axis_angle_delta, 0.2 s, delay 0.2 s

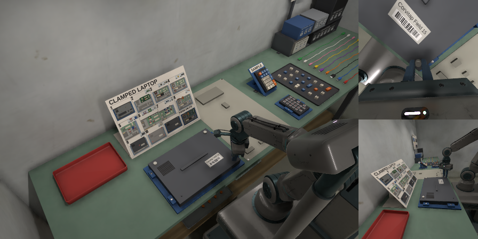R 275 56 64, 0 0 -100, 80 -60 0, 14. Base. Camera -131 597 986, 58 -37 -73, -56 -83 -2

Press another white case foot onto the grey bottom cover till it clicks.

position: 0.0 0.0 -0.8; gripper: 0.0
base: 0.0 0.0 0.0
